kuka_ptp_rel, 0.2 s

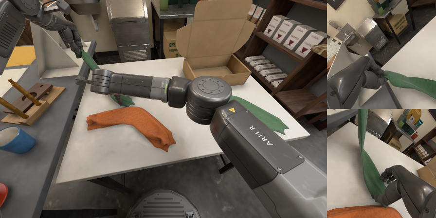R joints 94 -17 -92 60 47 -82 90, 564 195 -13, 5 5 -100, 99 -14 5, 47, tips 15 16 125, 21 78 126, 4 78 126, -12 78 122, -28 80 109. L joints 96 43 -56 63 63 -79 14, 684 368 164, 5 0 -100, -100 1 -5, 0, tips 15 -37 125, 22 -52 126, 3 -51 126, -13 -47 122, -28 -49 109. Torso joints 196. Base. Head 0 43. Camera 148 3 424, 62 0 -78, 0 -100 0

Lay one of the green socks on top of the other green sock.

R: PTP_REL {A1 -0.16, A2 -0.03, A3 -0.07, A4 -0.04, A5 -0.10, A6 0.07, A7 0.04}
R: GRIP(46.5)
L: PTP_REL {A1 0.01, A2 -0.07, A3 -0.01, A4 -0.20, A5 0.01, A6 0.06, A7 -0.11}
